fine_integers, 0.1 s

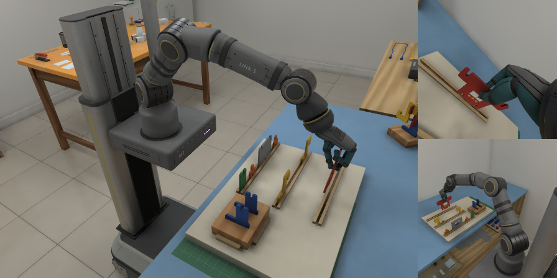R 646 -41 122, 0 0 -100, 100 0 0, 0, tips 13 31 104, 14 44 106, 6 37 55. Base. Camera 707 -646 586, -47 68 -56, 84 54 -5
64591,-4054,12151,-22202,-22202,-10,0,1297,3079,10392,1379,4405,10567,569,3665,5471,0,0,0

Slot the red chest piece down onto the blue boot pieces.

62205,-7303,13909,-22364,-22170,-135,0,1377,3692,10195,1492,3770,10274,566,3666,5459,7,-12,-1
